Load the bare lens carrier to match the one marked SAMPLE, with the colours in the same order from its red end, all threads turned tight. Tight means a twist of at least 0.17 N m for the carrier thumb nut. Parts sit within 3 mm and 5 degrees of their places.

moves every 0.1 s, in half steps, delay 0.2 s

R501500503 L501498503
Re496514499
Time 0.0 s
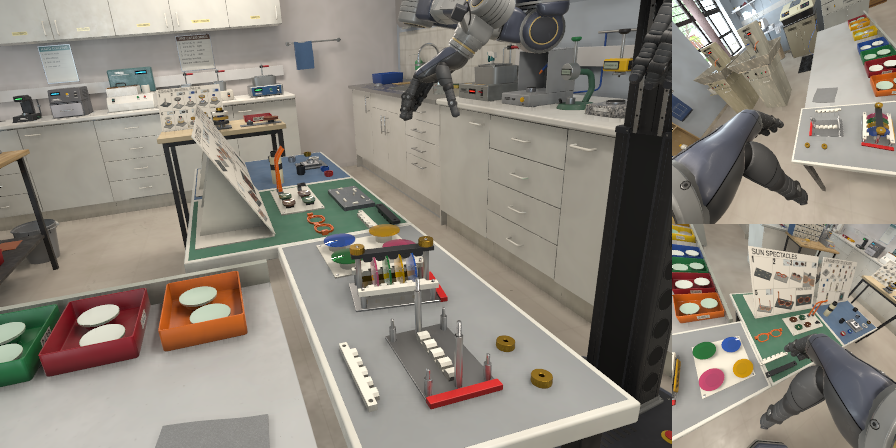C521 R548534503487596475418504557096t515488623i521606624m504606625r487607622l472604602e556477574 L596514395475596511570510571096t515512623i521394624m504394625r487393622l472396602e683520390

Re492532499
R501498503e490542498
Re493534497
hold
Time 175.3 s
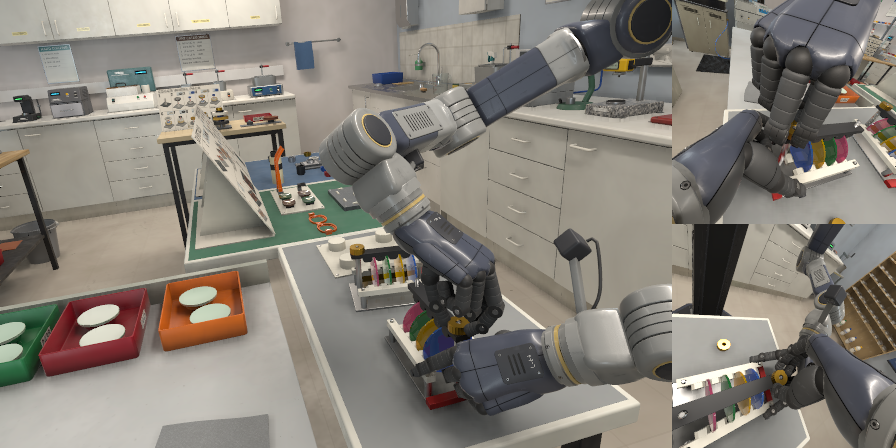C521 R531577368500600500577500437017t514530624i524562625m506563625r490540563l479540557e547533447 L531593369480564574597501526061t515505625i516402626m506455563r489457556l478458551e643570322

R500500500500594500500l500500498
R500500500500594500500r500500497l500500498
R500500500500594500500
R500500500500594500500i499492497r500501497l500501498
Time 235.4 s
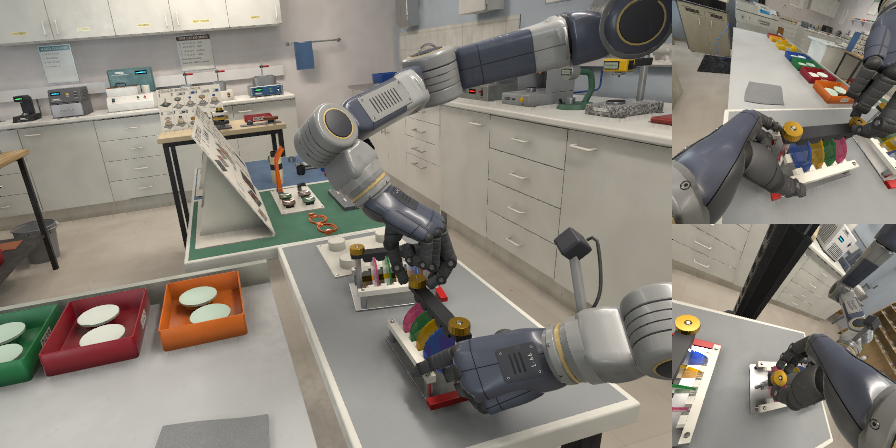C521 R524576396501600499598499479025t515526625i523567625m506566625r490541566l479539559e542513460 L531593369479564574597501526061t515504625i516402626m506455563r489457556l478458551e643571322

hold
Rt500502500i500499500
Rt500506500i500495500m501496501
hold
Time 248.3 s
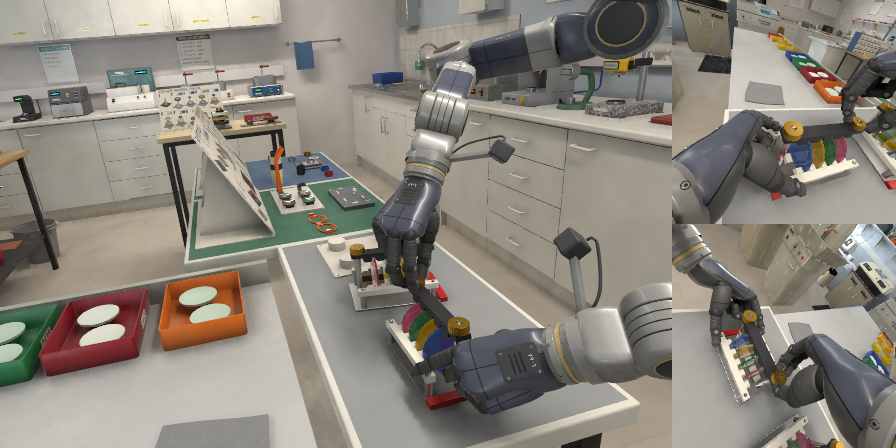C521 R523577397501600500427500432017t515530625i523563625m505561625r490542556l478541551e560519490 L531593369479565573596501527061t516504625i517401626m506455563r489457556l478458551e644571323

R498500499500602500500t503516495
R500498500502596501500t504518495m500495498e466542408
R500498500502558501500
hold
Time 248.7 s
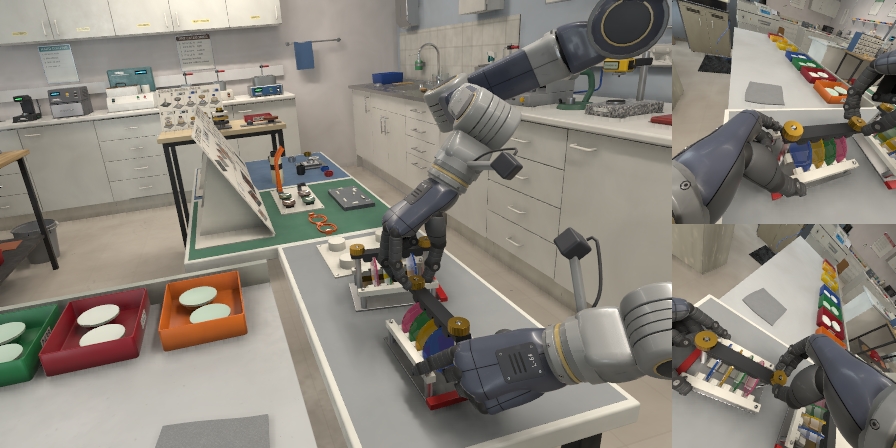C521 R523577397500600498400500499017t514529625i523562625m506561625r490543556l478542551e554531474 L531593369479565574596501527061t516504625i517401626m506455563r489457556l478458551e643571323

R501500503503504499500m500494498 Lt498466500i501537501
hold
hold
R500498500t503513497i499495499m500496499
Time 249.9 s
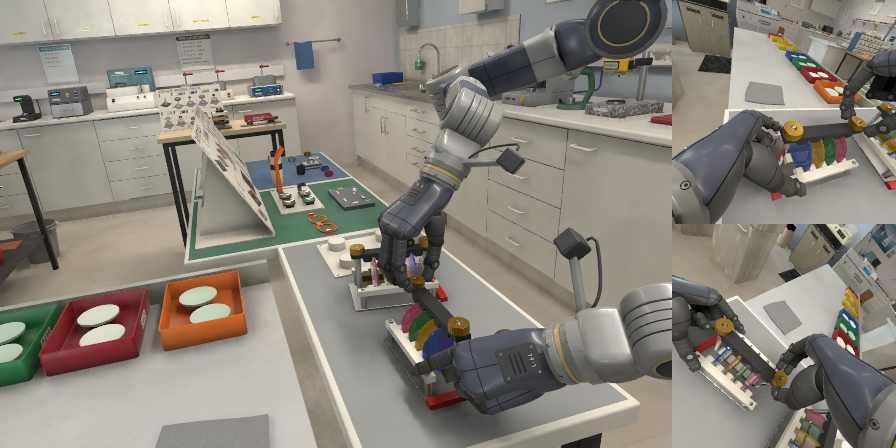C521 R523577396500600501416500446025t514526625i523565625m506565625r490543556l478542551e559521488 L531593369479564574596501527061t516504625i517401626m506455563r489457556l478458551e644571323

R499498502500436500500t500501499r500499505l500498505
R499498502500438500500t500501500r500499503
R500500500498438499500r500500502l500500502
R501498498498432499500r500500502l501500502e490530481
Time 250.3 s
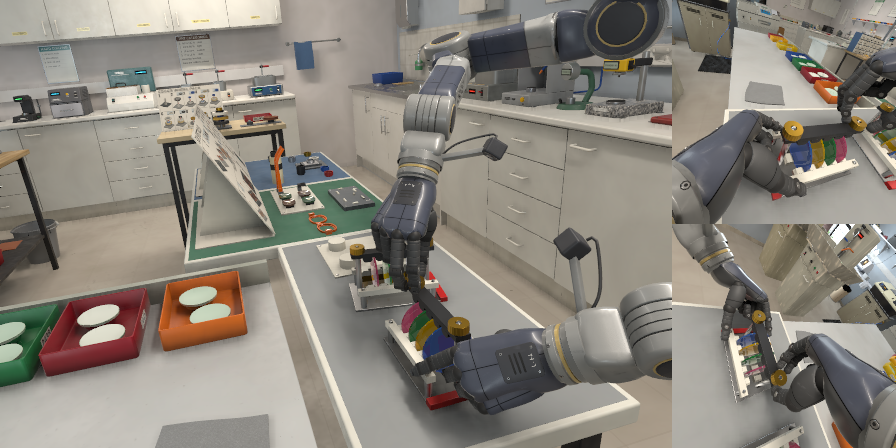C521 R523577397500600501461501408026t515526624i523566625m506567625r490541561l478539555e557507492 L531593369479564574596501527061t516504625i517401626m506455563r489457556l478458551e644571323

R503498499498426499500r500500502
R505498498500420500500r500500502l500500502e474528456
R505500498500410500500r500500502l500500502
R503500499499400502500r500500502e451504420
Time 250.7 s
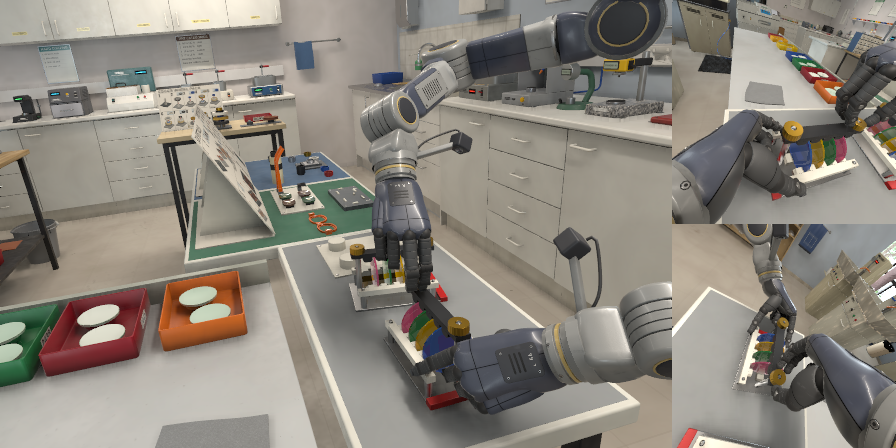C521 R523577397501600500514500401025t515526624i523566625m506567625r490541563l479539557e554514486 L531593369479565574596501527061t516504625i517401626m506455563r489457556l478458551e644571323

R502500501499398502500r500500502l501500502
R502498501500398500500e453486399
R504500500502396501500
R502500501501406503500
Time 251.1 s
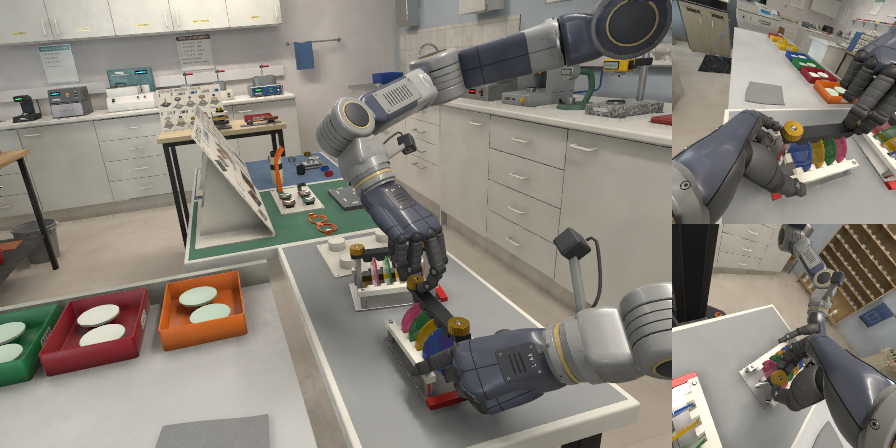C521 R523577396500600499572499430025t515526624i523566625m506567625r490541565l479539559e547515473 L531593369479564574596501527061t516504625i517401626m506455563r489457556l478458551e644571323

R502498501502446501500e485488443
hold
R501500503501498503500
R501500503
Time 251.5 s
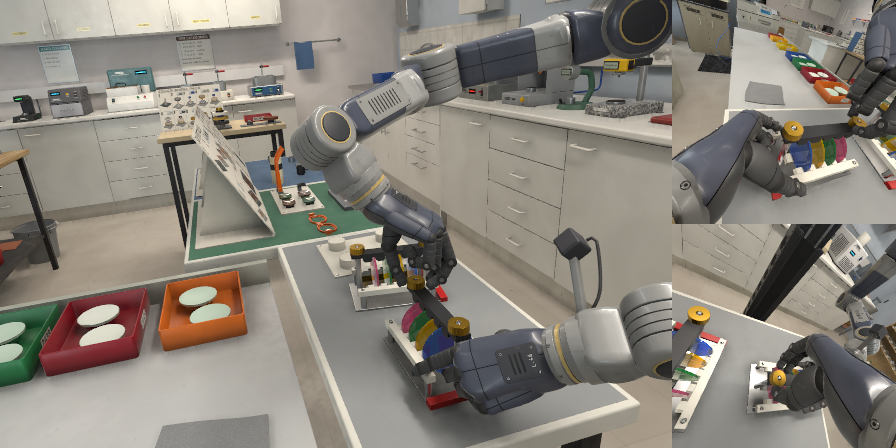C521 R523577396501600499599499486026t515526624i523566625m506567625r490541566l479539560e541512455 L531593369479564574596501527061t516504625i517401626m506455563r489457556l478458551e644571323

hold
Rt500505500i501496500m500495500
hold
Rt500502500m500495500
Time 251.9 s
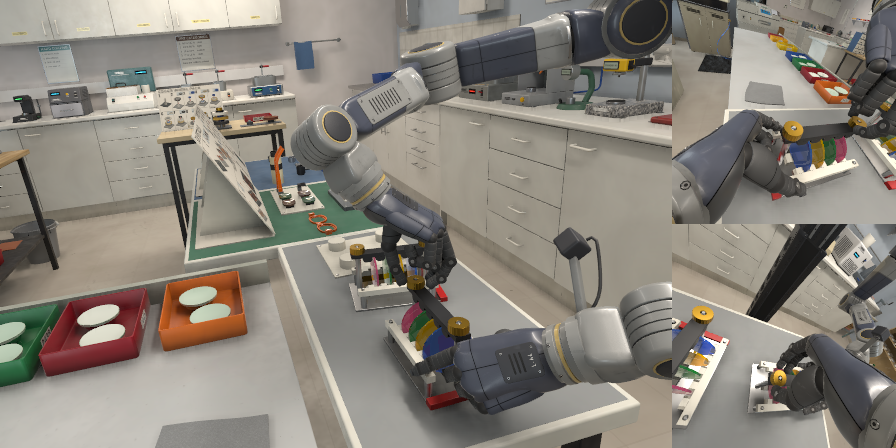C521 R523577397500600499599500487025t515526624i523566625m506567625r490541566l479539560e541511455 L531593369479564574596501527061t516504625i517401626m506455563r489457556l478458551e644571323

Rt501502500i500501500m501500500
R502500501500510500500t501508498i499498500m500498499r500500499l500500499
R502500501500550500500t502514496i499495499m500495498r500500497l500500497e510508542
R502500501500586500500t502516495i499493498m499493497
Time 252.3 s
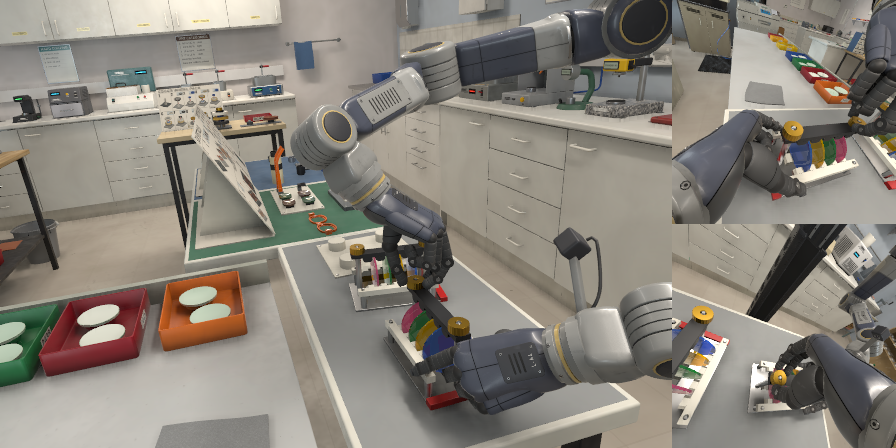C521 R523577396500600500599500486020t515528625i524564625m506563625r490541566l479539560e541511456 L531593369479564574596501527061t516504625i517401626m506455563r489457556l478458551e644571323

R502500501500600500500r500500497l501500497e534518592
R502498501498602499500t502516495i499492497m500493497r500500497l501501497
R502498501498604499500e547508590
R503498499498602499500r500500497l500500498
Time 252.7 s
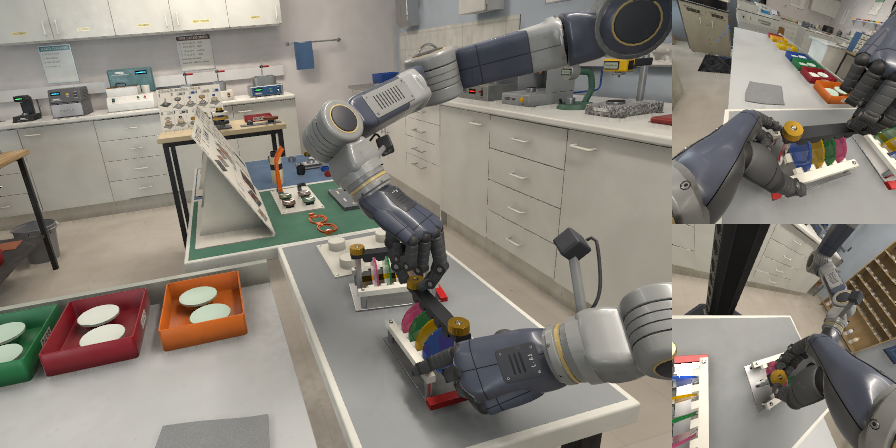C521 R523577396500600501571501430017t514530624i524563625m506562625r490541562l479539556e548515475 L531593369479564574596501527061t516504625i516401626m506455563r489457556l478458551e644571323

R503498499498592499500t503515496i498493498r500500497l500500498e538480564
R501498498500584500500e522450545
R501498498500576500500r500501497l500501498e508438524
R501498498499564502500
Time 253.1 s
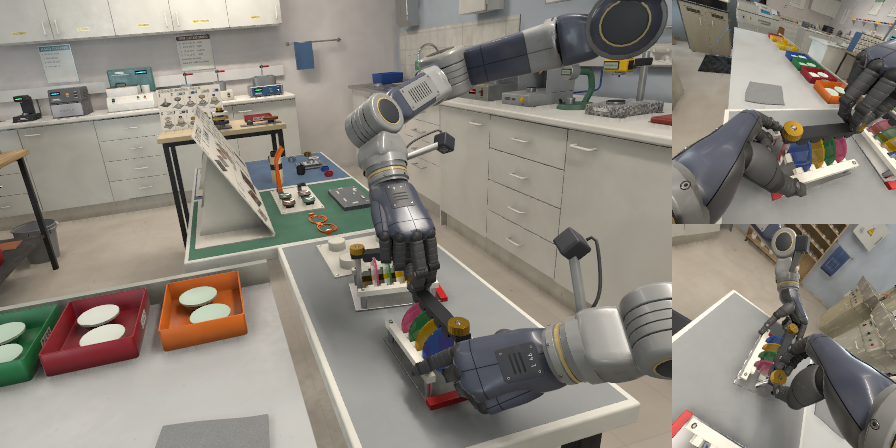C521 R523577397500600500514500401017t513530624i524562625m506562625r490541559l479540554e555513487 L531593369479564574596501527061t516504625i516401626m506455563r489457556l478458551e644571323

R503498499499558502500t503514496i499494498m499495498e500462504
R503500499498558499500t503512497i499495499m500496499r499501499l500501499e506506507
R503500499499562497500e514564508
R503498499500568500500t503514496i499494498m500495498r499501499e517594500
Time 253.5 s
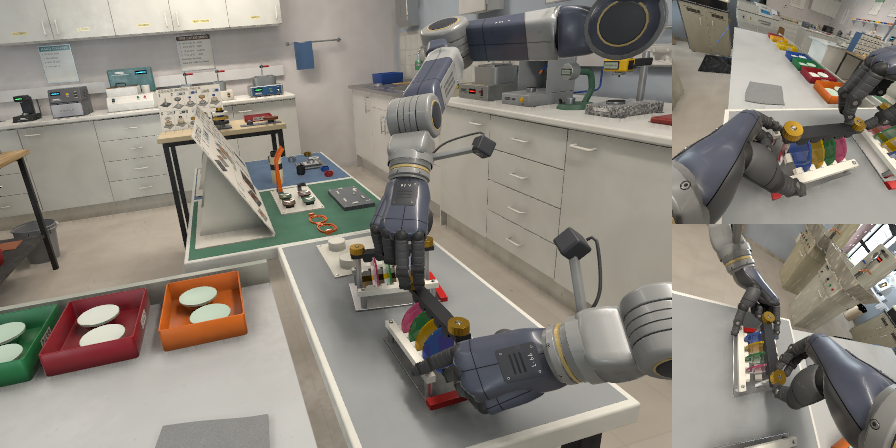C521 R523577397500600501463501407017t514530624i524563625m506561625r491541557l479541552e556501491 L531593369479564574596501527061t516504625i517401626m506455563r489457556l478458551e643571323

R501500498500574500500t504516496i499493498m499494498r500501499
R501500498500586500500t504516495m499493497
R501498498502598501500r500501500e473564434
R498498499502602501500
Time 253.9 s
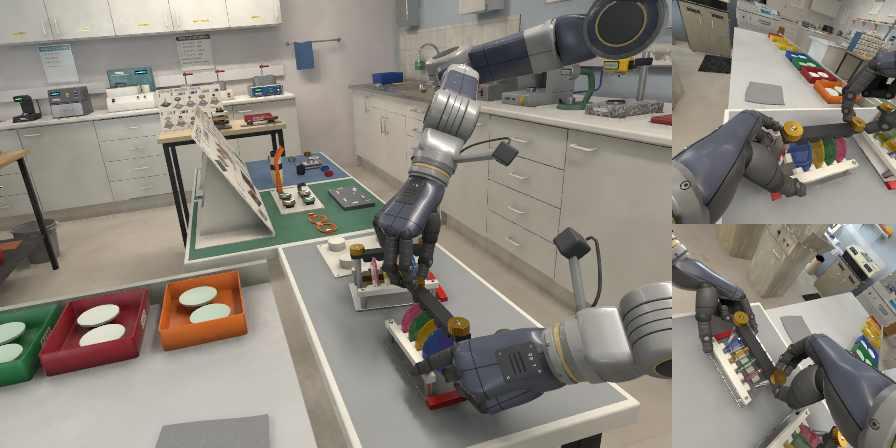C521 R523577397501600499417500444017t514529624i524562625m506561625r490543556l478542551e558520488 L531593369479565573596501527061t516504625i516401626m506455563r489457556l478458551e644571323

R500498500502596501500e466546408
R500500500502562501500
hold
R502498501
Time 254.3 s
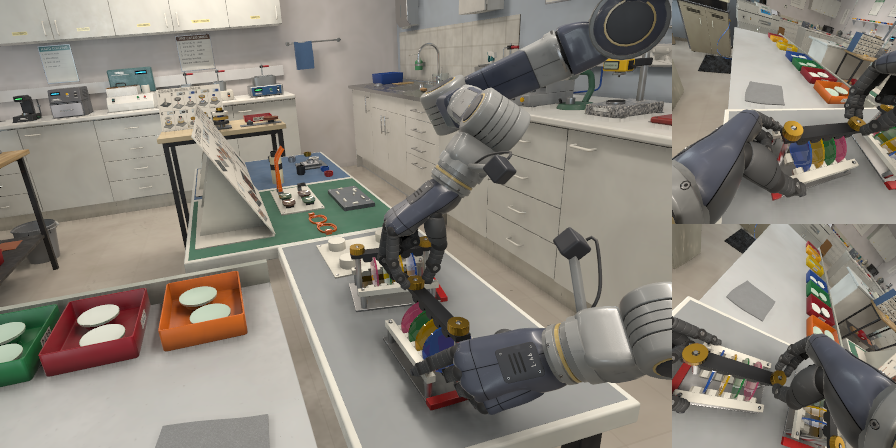C521 R523577397500600499401500511017t514529624i524562625m505561625r490543556l478542551e553530472 L531593369479564574596501527061t516504625i517401626m506455563r489457556l478458551e643571323

hold
Rt503513497i499495499m500496499
Rt501504499i500498499m500499499
R500498500501492498500t500499500i500501500m500501500
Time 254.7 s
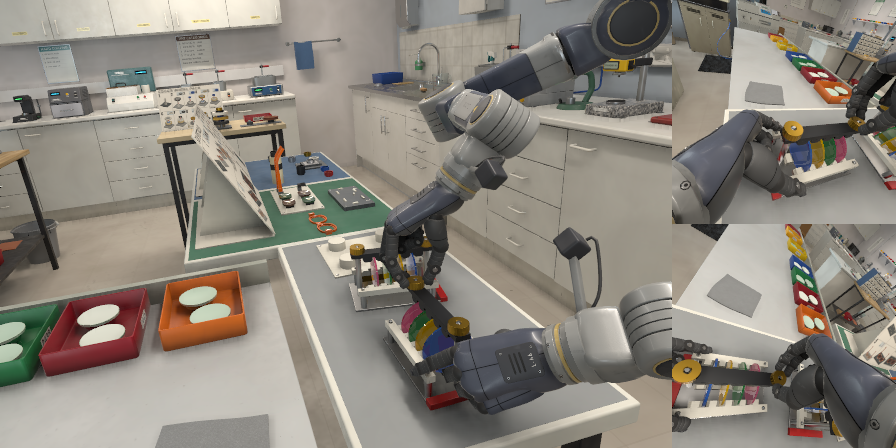C521 R523577397500600499401500515017t514529624i524562625m505561625r490543556l478542551e552530472 L531593369479564574596501527061t516504625i517401626m506455563r489457556l478458551e644571323

R500500500501456498500t500498500i500502500m500502500e512478541
R500500500501418498500t500498500i500504500m500503500
R502500501500402500500i500503500e532450585
R503500503500400500500
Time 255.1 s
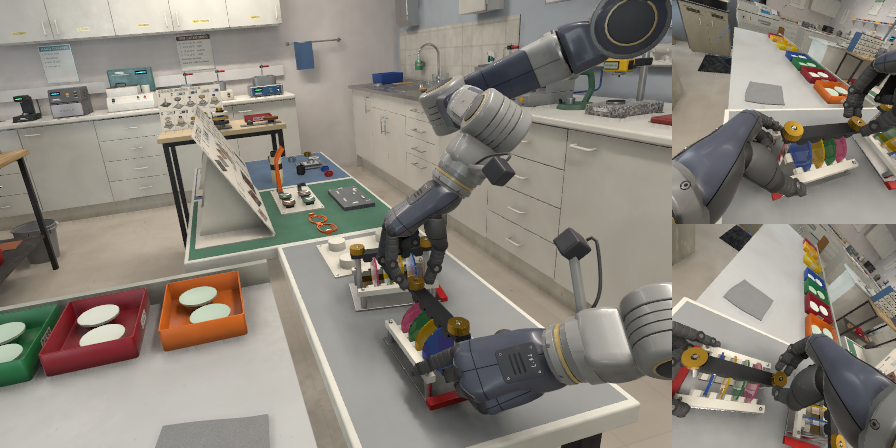C521 R522577396501600500402501482023t514525625i524564625m505563625r490543556l478542551e555526480 L531593369479564574596501527061t516504625i517401626m506455563r489457556l478458551e644571323

R503500503500412500500e514430548
R502498501498426499500t501501500i500501500m500502500r500498503l500500502e499422525
R503498499498432499500r500497504l500499503
R500498500499438502500t501501500m501502500r500498506l501497504
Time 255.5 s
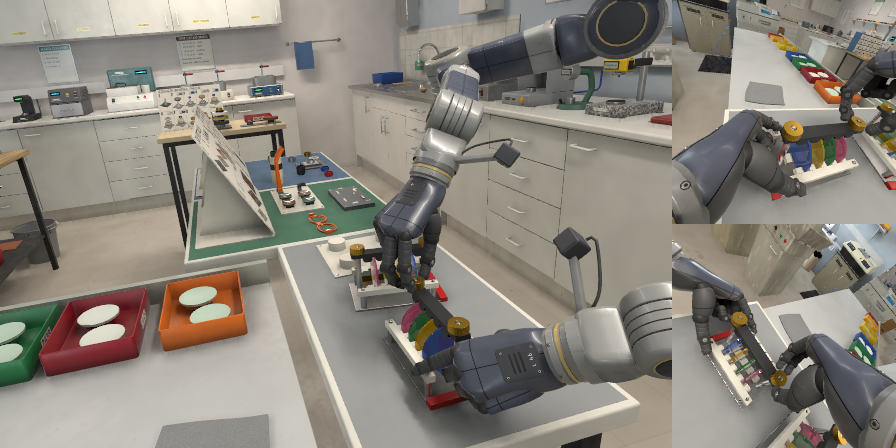C521 R523577396501600501430501429025t514525624i524565625m505564625r490543556l478542551e558515490 L531593369479564574596501527061t516504625i517401626m506455563r489457556l478458551e644571323

R499498502499440502500l501498505
R500498500498440499500l500500503
R501498498498434499500r500500502l500500503e503570486
R503500499500420500500r500500502
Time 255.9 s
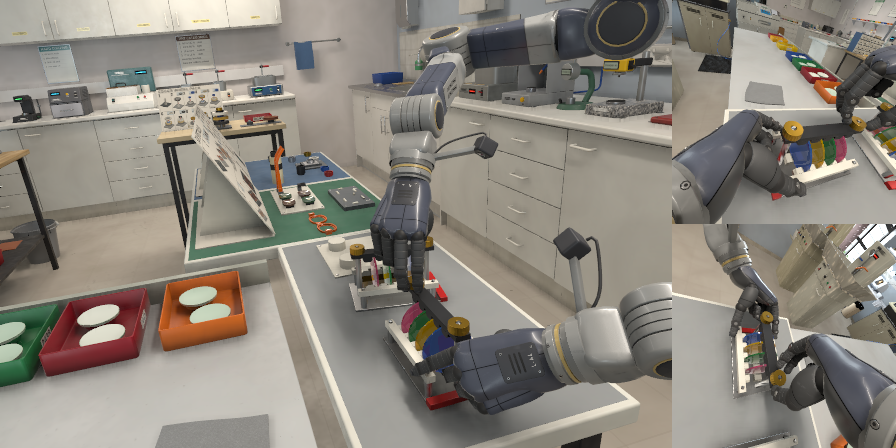C521 R522577396500600500476500403025t515526624i524566625m506567625r490541562l479539557e557507491 L531593369479564574596501527061t516504625i517401626m506455563r489457556l478458551e644571323

R504500500500410500500r500500502
R504498500500404500500r500500502l501500501
R504500500500398500500e450502417
R503500499499396502500l500500501
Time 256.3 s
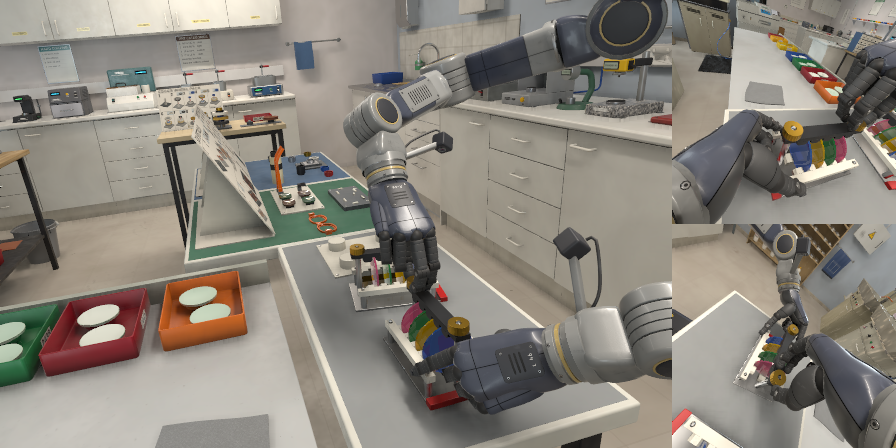C521 R523577396500600500532499405025t515526624i524566625m506567625r490540564l478539559e555517485 L531593369479565573596501527061t516504625i517401626m506455563r489457556l478458551e644571323

R502500501501398503500e451474403
R502500501501398503500e458462401
R502498501502410501500
R502498501504450501500t500501500
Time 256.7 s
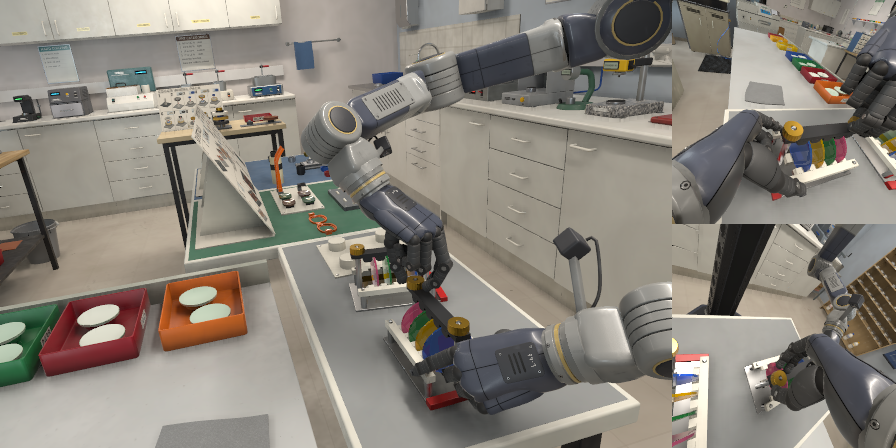C521 R523577396500600498594499465025t515526625i524566625m506567625r490540566l478539560e543514461 L531593369479564574596501527061t516504625i517401626m506455563r489457556l478458551e644571323

hold
R501498503501498503500
hold
R502500501500500500500t500506500i500496501m500496501
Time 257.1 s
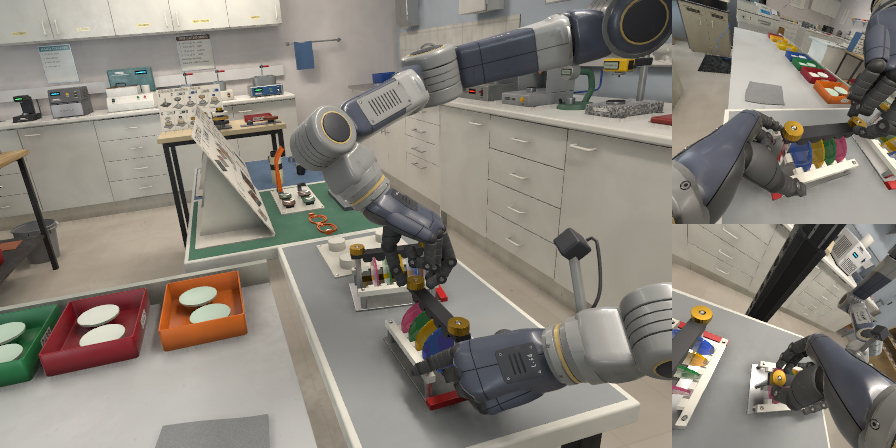C521 R523577396500600500599499486025t515526625i524566625m506567625r490540566l478539560e541512455 L531593369479564574596501527061t516504625i517401626m506455563r489457556l478458551e644571323

R502500501
R502500501t500501500i500495500m500495500
Rt501504499i499499499m500499499
R502500501500514500500t501510497i499496498m500498498r500500498l501500498
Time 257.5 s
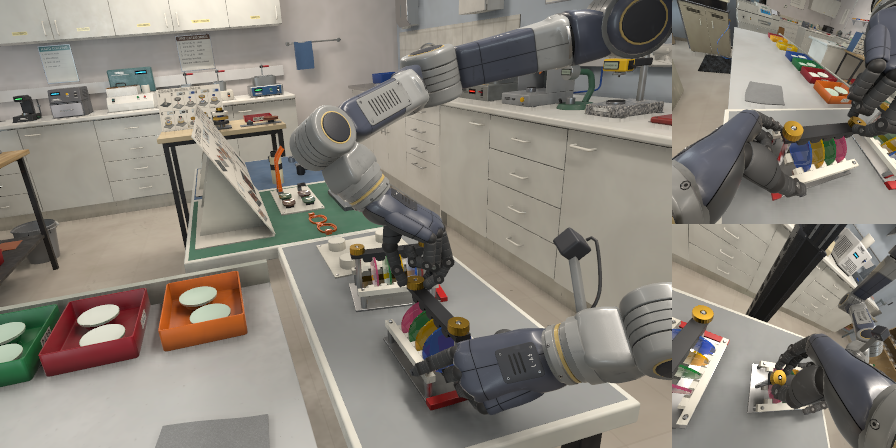C521 R523577396500600500599500487020t515528625i524563626m506563626r490540566l478539560e541512455 L531593369479564574596501527061t516504625i517401626m506455563r489457556l478458551e644571323

R502500501500554500500t502517495i499494498m500496497r500500497e510506547
R502498501500588500500t502517495i499493498m499494498l501500497
R502498501500600500500i499492498r500500497e534516592
R502498501500602500500r500500497l501500497
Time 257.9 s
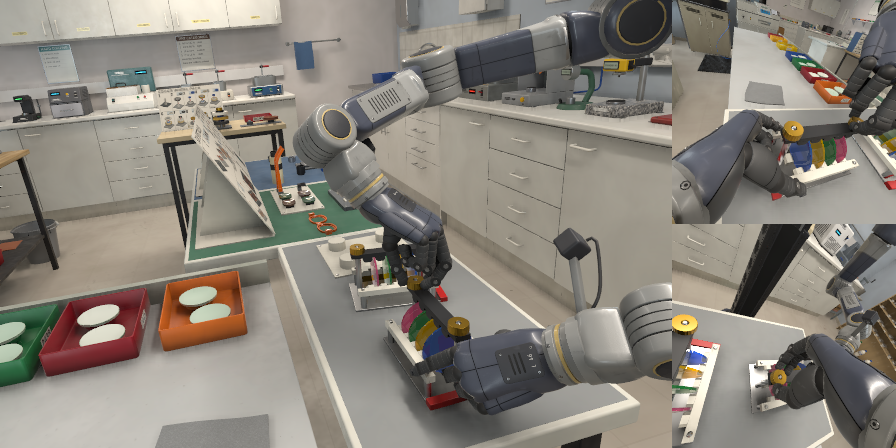C521 R523577396500600500592500460018t513530624i524563625m506562624r490540563l479539558e542513460 L531593369479564574596501526061t516504625i517401626m506455563r489457556l478458551e644571323

R502498501500604500500e548510589
R503498499498602499500t504515495r500500497l500500498
R503498499498592499500i498492497l500500498e540484564
R501498498499586502500e522452545
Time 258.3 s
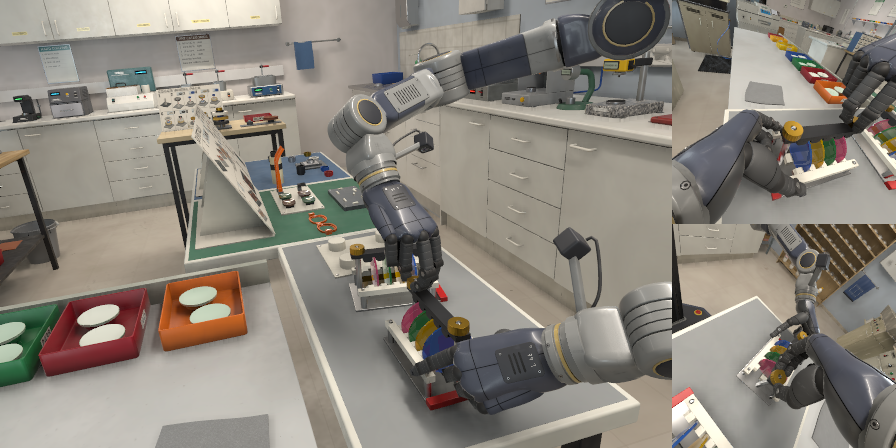C521 R523577397500600501537501407016t513531624i525563625m505561625r490540560l479539555e551516480 L531593369479564574596501527061t516504625i517401626m506455563r489457556l478458551e644571323

R501498498499578502500r500501498l500501498e509438527
R501498498497566501500t504513497i498493498m501498499
R503498499498560499500t504514496e503480508
R503498497501562498500t504515496i498492498m500497499r500501499l500501499e511538506
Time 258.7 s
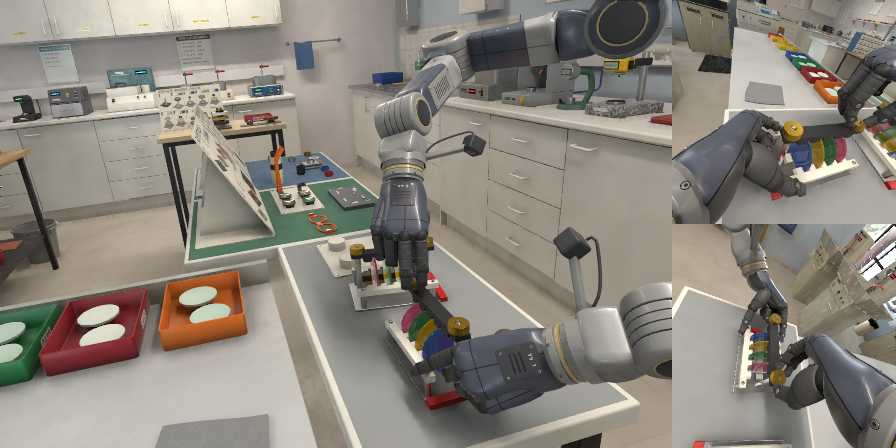C521 R522577397500600500470500405017t513530624i524563625m506561624r490541558l479540552e557504491 L531593369479564574596501527061t516504625i517401626m506455563r489457556l478458551e644570323

R503498497500568500500t505516496e521590501
R501498498500572500500r499501499l500501499
R501498498500580500500m500496498r499501499l500501499
R499498497502594501500
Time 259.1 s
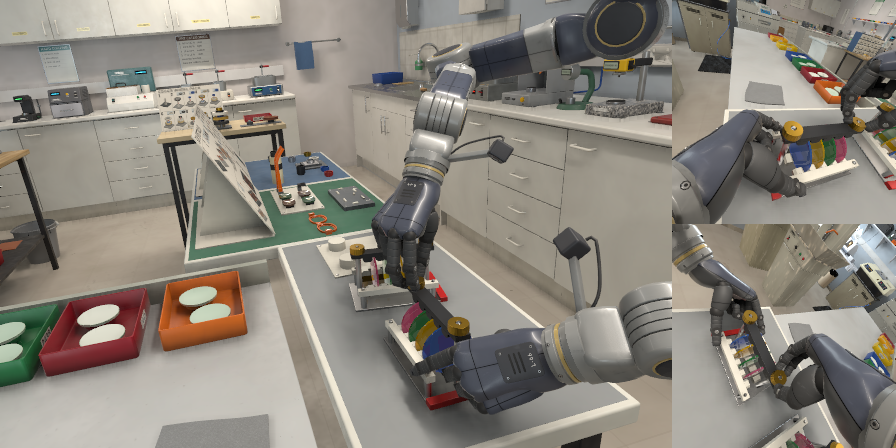C521 R523577397501600500433500426017t512530624i524562625m506561625r490542557l478541551e559513492 L531593369479565573596501527061t516504625i517401626m506455563r489457556l478458551e644571323

R498498499502602501500t508516495r500501499
R497498501502604501500e465552406
R499498502502582501500
R499498502504540501500t510518495i499495498m500495498
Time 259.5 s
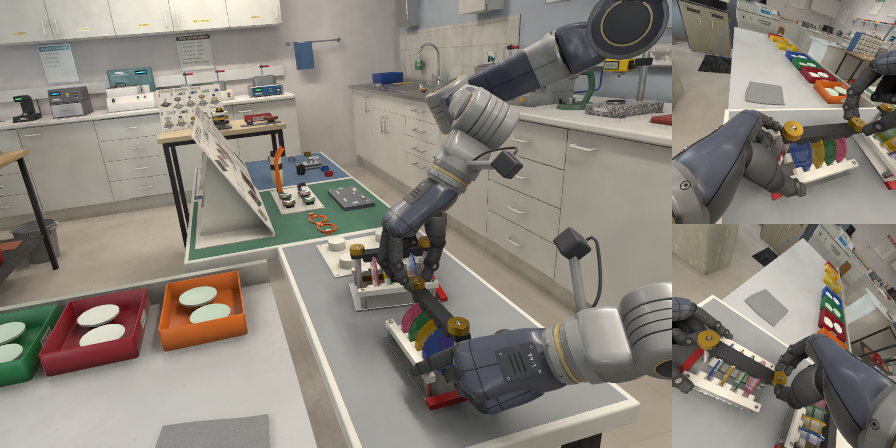C521 R523577396501600499400501497017t511529624i524561625m506562625r490543556l478542551e555531477 L531593369479564574596501527061t516504625i517401626m506455563r489457556l478458551e643571323

R499500502502512501500
hold
R500498500503502499500t513517495i499494498 Lt500467500
hold
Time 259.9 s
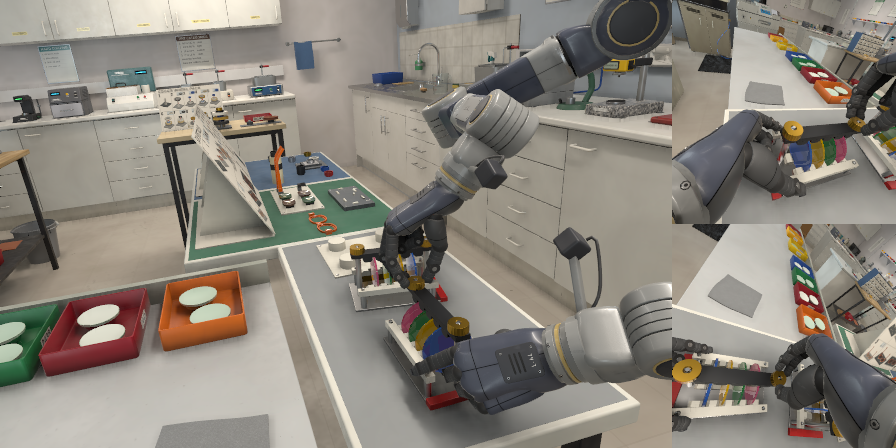C521 R523577397500600499401500515016t510530624i524561625m506561624r490543555l478542550e554533472 L531593369479564574596501527061t516504625i517401626m506455563r489457556l478458551e643571323

hold
Rt507509498i499497499m500498499
R498500499500500500500t499500500i499500500m500499500
Rt500499500i500502500m500502500
Rt501498500i500503500m500503500
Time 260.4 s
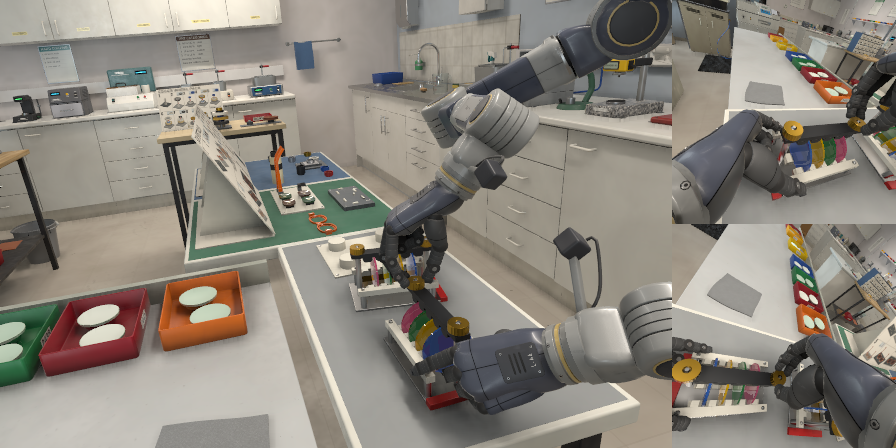C521 R523577397500600499401500515017t510530624i524561625m506561624r490543555l478542550e554533471 L531593369479564574596501527061t516504625i517401626m506455563r489457556l478458551e643571323

R502500501503500499500t502497500i500505500m500505500
R502500501503494499500t504495500i500506501m500506501r500499502l500499501
R502500501500464500500t505496500m500506501r500498506l501498505
R502500501500430500500t505498500i500504500r500499504l500499504e521468568
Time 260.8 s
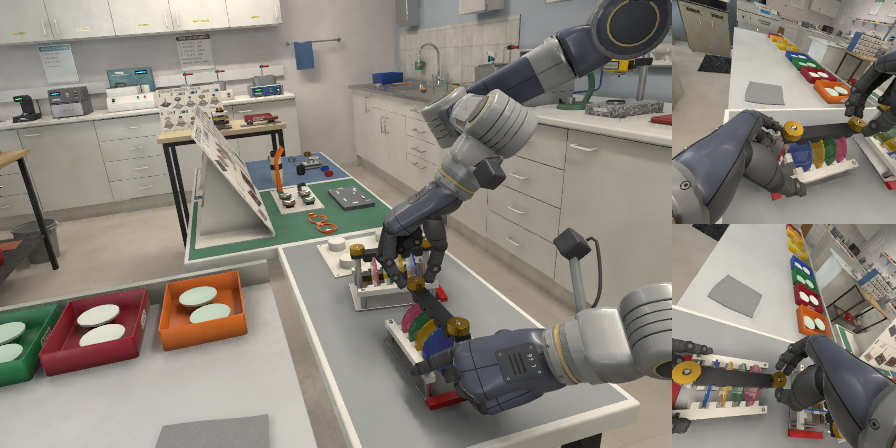C521 R522577396500600500401500513025t509525624i524565625m506565624r490543556l478542550e554533472 L531593369479564574596501526061t516504625i517401626m506455563r489457556l478458551e643571323

R503498503500416500500t503500500r500497504l501498504
R504498501500414500500m500501500r500499505l501499504e525452569
R504500500500414500500l501499504
R502500501500420500500
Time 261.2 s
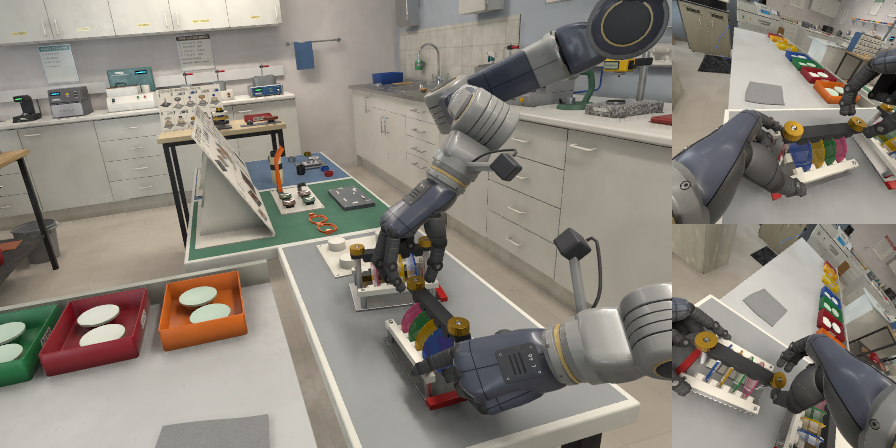C521 R522577396500600500407500463033t514522624i524570625m506570625r490540561l478539555e559524486 L531593369479564574596501527061t516504625i517401626m506455563r489457556l478458551e644571323

R499496502497452501500t500501500r500500502e503456520
R499496502497484501500r500500501l500500501
hold
hold
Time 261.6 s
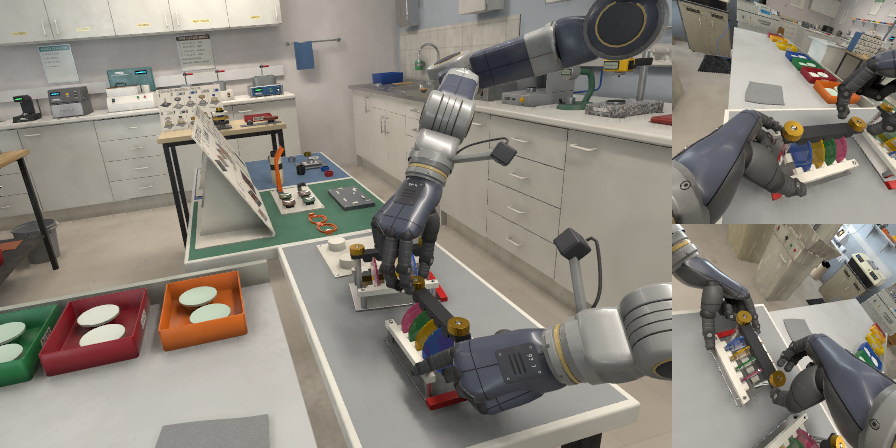C521 R522577396500600500433500426033t515523624i524570625m506570625r490540565l479539559e560516492 L531593369479564574596501526061t516504625i517401626m506455563r489457556l478458551e643571323

Rt500504500i500497500m500496500
R504502500t500511500i500489500m500489500
Rt500508500i500492500m500492500
Rt501507498i499499499m500499499r500500499l500500499
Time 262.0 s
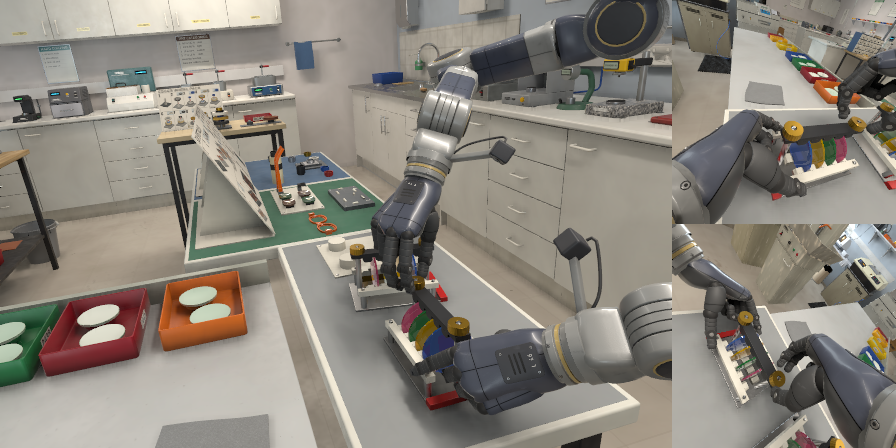C521 R522577396500600500434500425028t515525624i524569625m506568625r490540566l479539559e560516492 L531593369479564574596501526061t516504625i517401626m506455563r489457556l478458551e644571323

R500498500500502500500t503516494i499498498m500498497r500500497l500501498
Rt504527489i498491496m499491495l501500497
Rt503528489i499489496m499490495r500500497l501501497
Rt503528489i498486496m499488496r500500497
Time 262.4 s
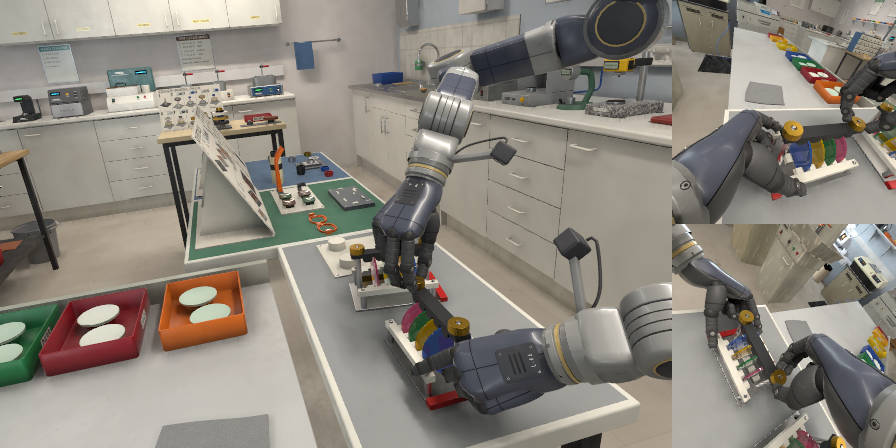C521 R523577397500600500433500426018t515530623i523564624m506563624r490540564l478539558e560516492 L531593369479564574596501526061t516504625i517401626m506455563r489457556l478458551e643571323

R500498496500502500500r500500497l501501498
Rt504528489m500489496r500500497l500500498
Rt504529488l500500498
R501498498r500501497l500500498
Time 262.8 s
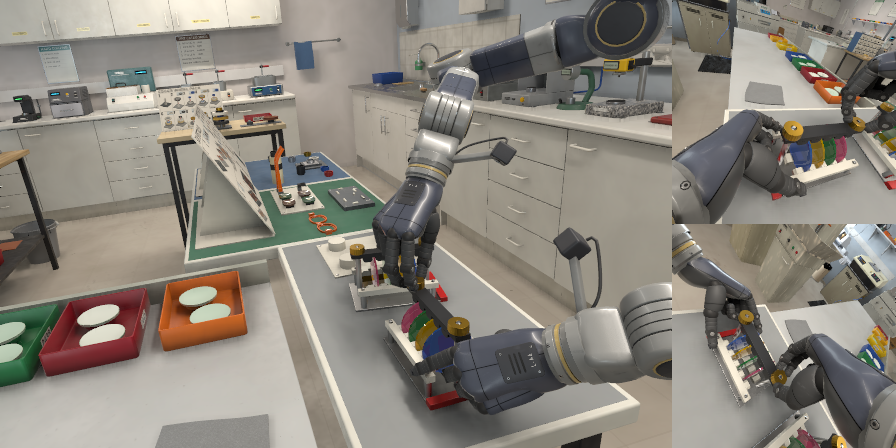C521 R523577397500600500433500426016t514531624i523562624m505561624r490540561l479540555e560516492 L531593369479565574596501527061t516504625i517401626m506455563r489457556l478458551e643571323

hold
Rl500501498
R501498498500502500500
R501498498500514500500r500501499
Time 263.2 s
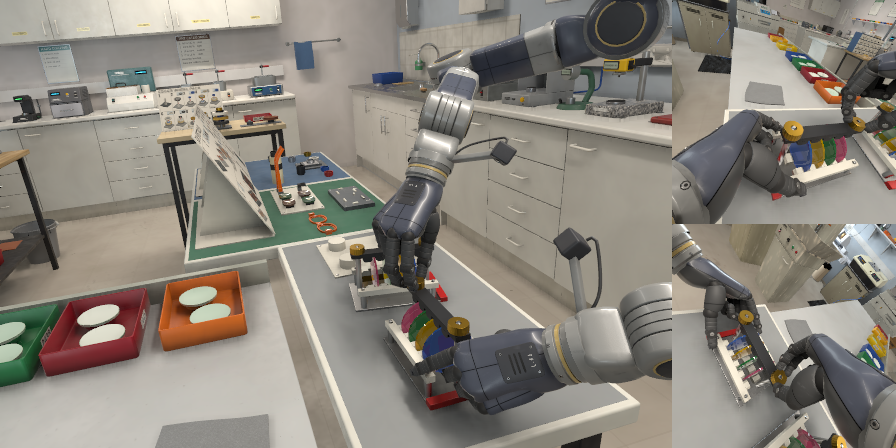C521 R523577397500600500433500426016t514531624i523562625m506561624r490541558l479540553e560516492 L531593369479564574596501527061t516504625i517401626m506455563r489457556l478458551e643571323

R501498496500526500500
R501498498500534500500
R501498498499536502500r499501499l500501499
R499498497499536502500
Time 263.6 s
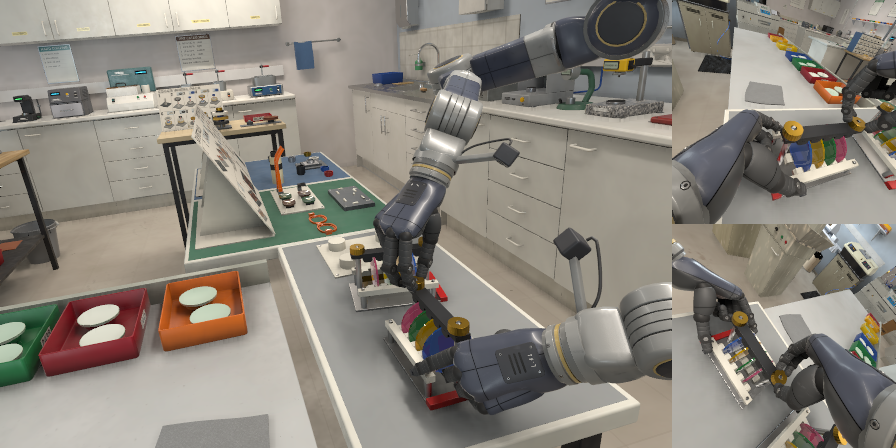C521 R523577397501600500421501438016t512531623i523562625m506561624r490542557l478541551e560520490 L531593369479565574596501527061t516504625i517401626m506455563r489457556l478458551e643571323

R499498497500536500500
R499498497500522500500t510528489m500489494r500501500
hold
hold
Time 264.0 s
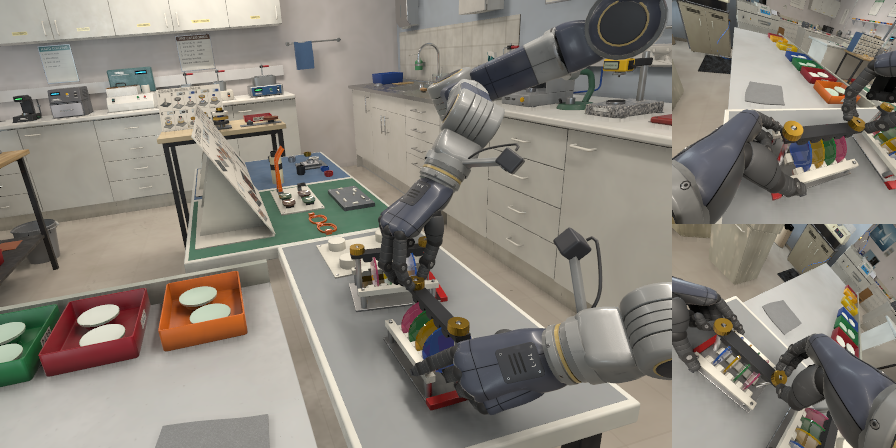C521 R523577397500600499409500458015t508532623i523561624m506561624r490542556l478542551e559526487 L531593369479564574596501527061t516504625i517401626m506455563r489457556l478458551e643571323

R501496498500518500500t512529489e489502485
R501496498500532500500
R499498497500536500500t513528489
R501498498500536500500
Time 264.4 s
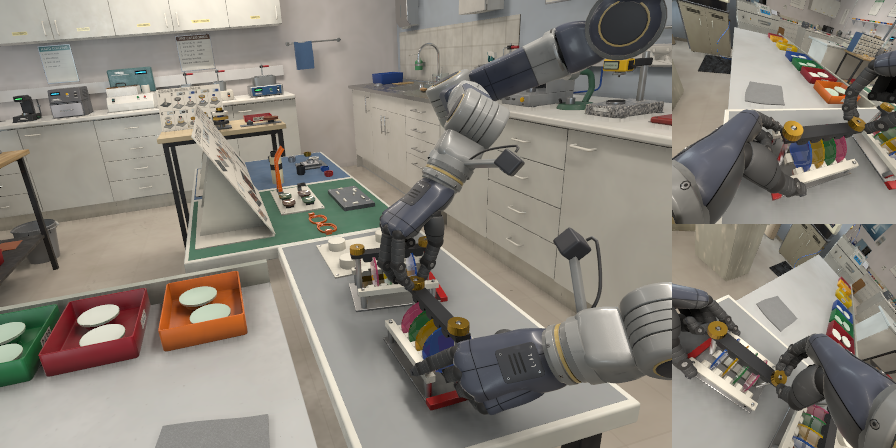C521 R523577397501600499405500469014t508532623i523561624m507561623r490543556l478542551e558527484 L531593369479564574596501527061t516504625i517401626m506455563r489457556l478458551e643571323

R501498498501524503500t516528489m499489495
hold
R499496497500502500500
Rt517528489
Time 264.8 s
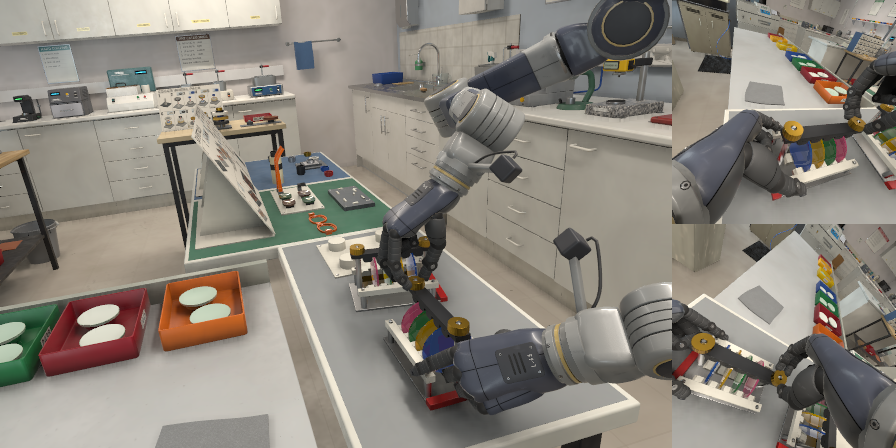C521 R523577397500600500401500485014t508532623i523561624m506561623r490543556l478542551e557530480 L531593369479564574596501526061t516504625i517401626m506455563r489457556l478458551e643571323

hold
R501498498500504500500t518528489
R500498496500518500500
R500498496500530500500
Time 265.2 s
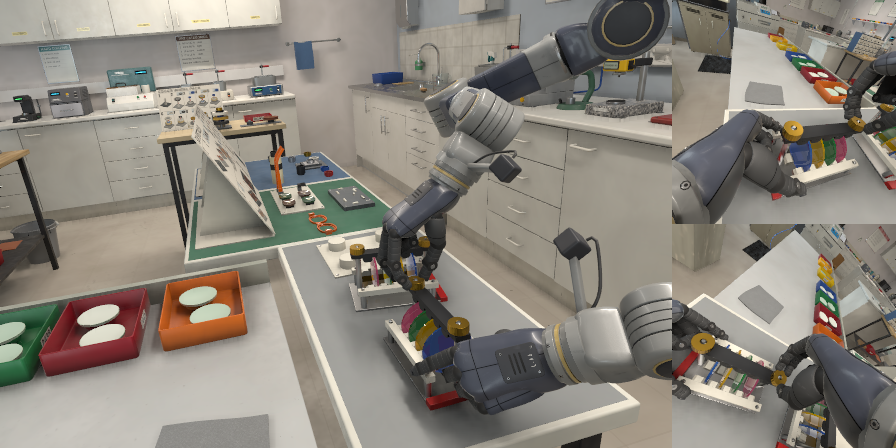C521 R523577397500600500401500485014t508532623i524561624m506561623r490543556l478542551e556530480 L531593369479565574596501527061t516504625i517401626m506455563r489457556l478458551e643571323

R500498496499524502500t519528488
hold
Ri498487495m499494497
hold
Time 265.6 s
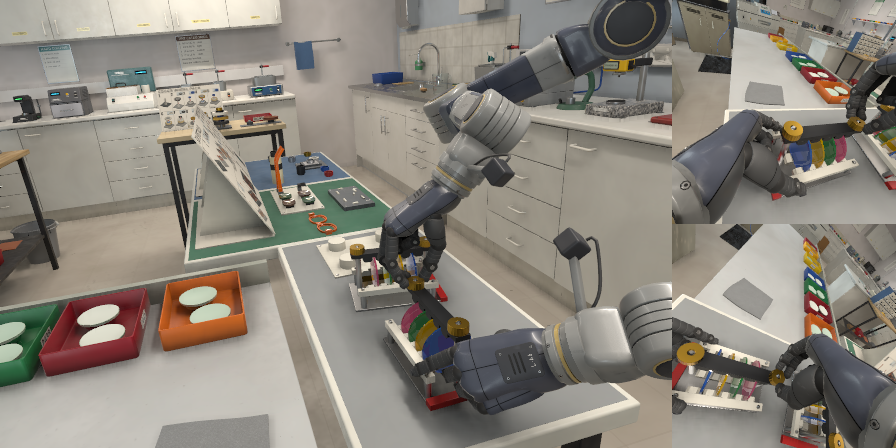C521 R522577398500600500400500500012t511532623i523562625m506557622r490543556l478542551e555532476 L531593369479565573596501527061t516504625i516401626m506455563r489457556l478458551e643571323

Rt512520493i498490496m500497498
R501496492t505506499i499496499m501500500
Rt500499500i500501500m501502501e496494499
R501496492498498499500t500498500i500502500m500503501
Rt501497499i500503500m500504500
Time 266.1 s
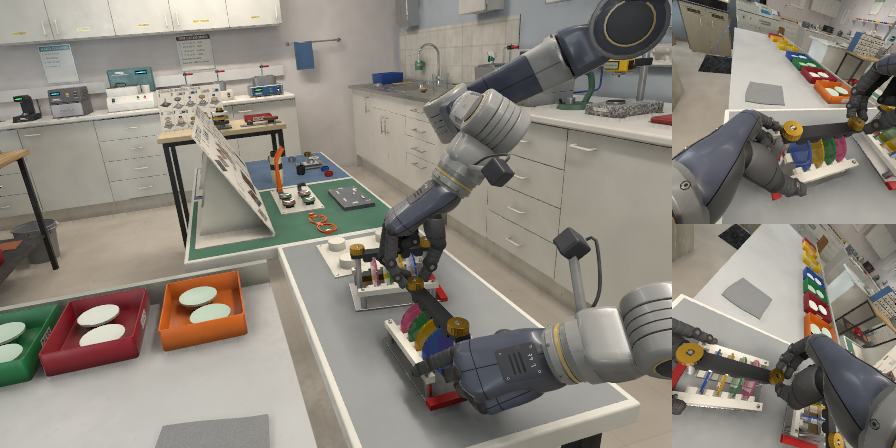C521 R522577398500600500400500500013t511532623i523564625m506556621r490543556l478542551e555532476 L531593369479565573596501527061t516504625i516401626m506455563r489457556l478458551e643571323

Rt502497500i500504500m500505500
R503498497499494502500t505494501i500504501m501509502r500498504l500498504
R503500499499468502500t505494501m501511503r500499504l500499503
R502500501500442500500t504496501i500502501r500498507l501498506e517470551
